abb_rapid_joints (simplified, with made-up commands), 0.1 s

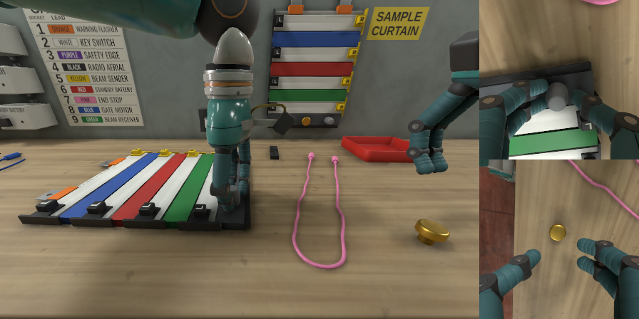R joints 74 79 -55 126 -86 91 -128, 371 -256 965, 0 0 -100, 98 21 0, 40, tips 0 -30 146, 12 28 147, -12 28 147. L joints 95 36 -81 98 -92 81 -113, 430 11 894, -1 -1 -100, -97 25 0, 25, tips 0 21 146, 12 -20 147, -12 -21 147. Torso joints 471. Base. Head 0 24. Camera 200 0 1056, 91 0 -41, 0 -100 0
T_ROB_R: MoveAbsJ [73.8,79.5,-55.0,126.1,-86.2,90.8,-128.2], v10, fine, tool0;
T_ROB_R: g_MoveTo 40.3;
T_ROB_R: Set_thumb [0.0,-29.5,145.9];
T_ROB_R: Set_index [11.5,27.8,146.6];
T_ROB_R: Set_middle [-11.5,27.8,146.7];
T_ROB_L: MoveAbsJ [95.1,36.0,-80.9,97.6,-91.5,80.7,-113.2], v10, fine, tool0;
T_ROB_L: g_MoveTo 24.8;
T_ROB_L: Set_thumb [0.0,21.5,145.6];
T_ROB_L: Set_index [11.5,-20.3,146.6];
T_ROB_L: Set_middle [-11.5,-20.7,146.6];
Set_torso [470.9];
Set_base [0.0,0.0,0.0];
Set_head [-0.1,23.9];

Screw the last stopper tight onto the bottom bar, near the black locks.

T_ROB_R: g_MoveTo 40.4;
T_ROB_R: Set_thumb [0.0,-29.2,145.9];
T_ROB_R: Set_index [11.5,27.9,146.6];
T_ROB_R: Set_middle [-11.5,28.0,146.6];
T_ROB_L: MoveAbsJ [94.9,35.8,-80.5,97.5,-92.0,81.1,-85.6], v20, fine, tool0;
T_ROB_L: g_MoveTo 24.6;
T_ROB_L: Set_thumb [0.0,21.6,145.5];
T_ROB_L: Set_index [11.5,-20.1,146.5];
T_ROB_L: Set_middle [-11.5,-21.0,146.5];
Set_base [0.1,0.0,0.0];
Set_head [-0.3,23.9];
